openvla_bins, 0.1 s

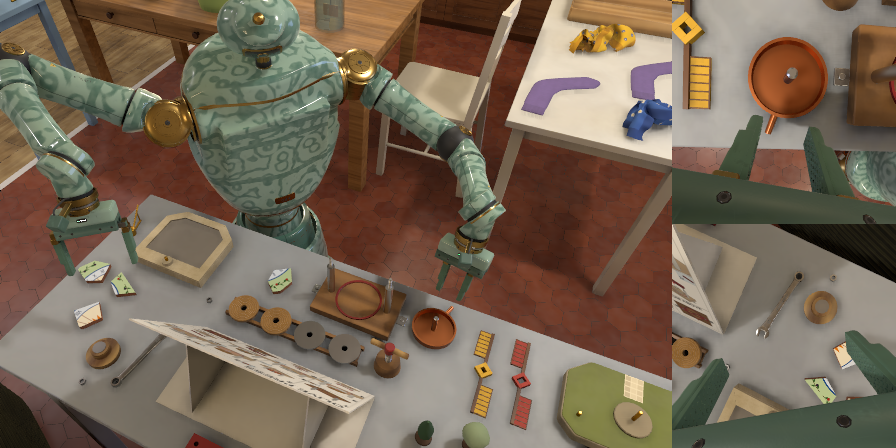R -467 77 976, 9 88 47, -97 18 -16, 110. L 261 149 1111, -19 85 50, -82 -41 39, 40. Base. Camera 1008, -1 -68 -73

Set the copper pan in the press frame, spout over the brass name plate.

128 128 128 128 128 128 255 123 135 125 128 128 128 93 128 128 128
